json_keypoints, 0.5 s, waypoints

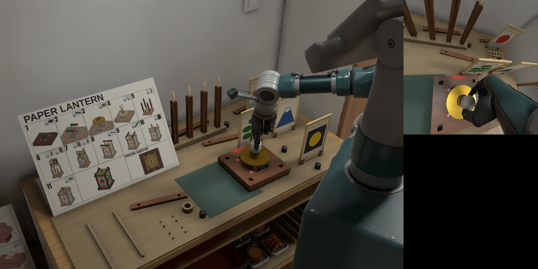R 428 -481 114, -15 31 -94, 43 -83 -35, 18, tips 16 24 124, 16 70 125, 6 45 63, -11 43 55, -22 42 50. Base. Camera 28 486 881, 43 -69 -58, -85 -53 0
{"arm": {"points": [446.2, -518.3, 226.7, 419.8, -464.9, 120.8, 436.5, -496.8, 107.5], "thumb": [15.7, 24.0, 124.2], "index": [16.0, 69.7, 125.3], "middle": [6.4, 45.0, 62.5], "ring": [-10.5, 43.2, 55.4], "little": [-22.2, 41.9, 50.4]}, "base": [0.0, 0.0, 0.000]}

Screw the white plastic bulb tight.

{"arm": {"points": [403.3, -515.0, 225.9, 432.3, -470.5, 117.7, 420.4, -488.8, 109.5], "thumb": [16.8, 44.0, 119.2], "index": [18.2, 49.3, 119.4], "middle": [6.4, 45.0, 62.4], "ring": [-10.7, 43.6, 55.2], "little": [-21.6, 41.4, 50.8]}}
